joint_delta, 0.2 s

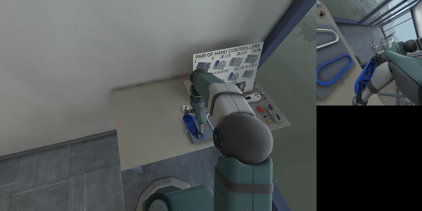R joints -76 52 74 97 151, 174 457 118, -32 -7 -94, 15 -99 2, 96, tips 15 -18 120, 22 111 121, 4 113 122. Torso joints 579. Base. Head 77 60. Camera -45 238 764, 11 48 -87, 98 -22 0

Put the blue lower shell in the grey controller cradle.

R543551446501501500t499504501i498495502m502494501 B500500500
